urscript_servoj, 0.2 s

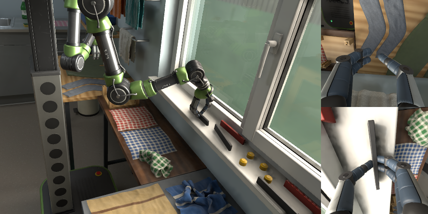R joints 23 9 109 14 -80 160, 535 -382 226, 0 0 -100, -100 1 0, 3, tips 0 -9 144, 12 11 146, -12 11 146. L joints 53 -20 140 -23 -87 -149, 217 469 243, 0 0 -100, 0 100 0, 16, tips 0 18 146, 12 -15 146, -12 -15 146. Torso joints 729. Base. Camera -142 -1237 822, 42 77 -48, 90 -42 10
servoj([0.3951, 0.1507, 1.8978, 0.2471, -1.3923, 2.7943]) # right
rq_move(248) # right
set_thumb([0.000, -0.009, 0.144]) # right
set_index([0.012, 0.011, 0.146]) # right
set_middle([-0.012, 0.011, 0.146]) # right
servoj([0.9204, -0.3435, 2.4476, -0.3987, -1.5183, -2.5937]) # left
rq_move(223) # left
set_thumb([0.000, 0.018, 0.146]) # left
set_index([0.012, -0.015, 0.146]) # left
set_middle([-0.012, -0.015, 0.146]) # left
set_torso([0.729])
set_base([0.000, 0.000, 0.0000])

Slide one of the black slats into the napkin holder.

servoj([0.3951, 0.1604, 1.9354, 0.2507, -1.4364, 2.8033]) # right
rq_move(255) # right
set_thumb([0.000, 0.018, 0.127]) # right
set_index([0.012, -0.012, 0.134]) # right
set_middle([-0.012, -0.012, 0.134]) # right
set_thumb([0.000, 0.017, 0.145]) # left
set_index([0.012, -0.016, 0.147]) # left
set_middle([-0.012, -0.016, 0.147]) # left
set_base([0.000, 0.000, 0.0001])
